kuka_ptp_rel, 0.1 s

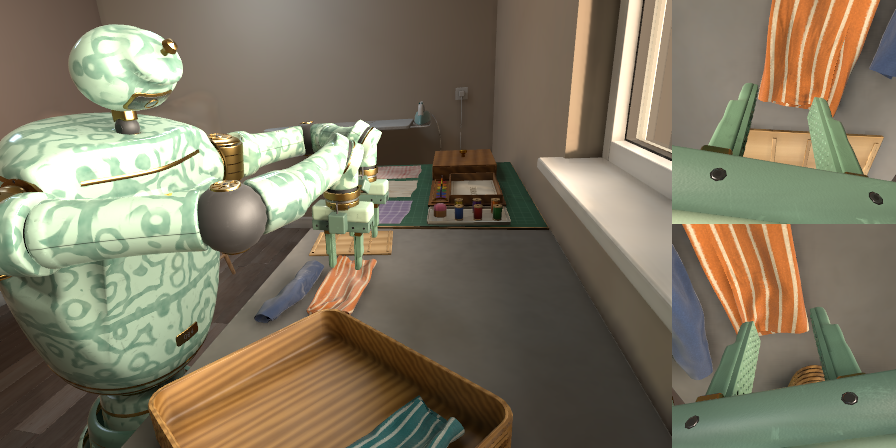R joints 104 -20 -85 68 126 -113 31, 424 186 102, -4 3 -100, 99 9 -4, 42. L joints 98 82 -79 127 132 -114 0, 401 356 102, -3 -4 -100, -99 -12 4, 42. Torso joints 199. Base. Camera 742 -538 454, -39 86 -33, 92 39 -8

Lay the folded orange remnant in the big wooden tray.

R: PTP_REL {A1 -1.03, A2 0.20, A3 -0.48, A4 0.34, A5 -1.18, A6 0.67, A7 -0.25}
L: PTP_REL {A1 -1.25, A2 -0.28, A3 -0.43, A4 -0.08, A5 -2.06, A6 1.71, A7 -0.76}
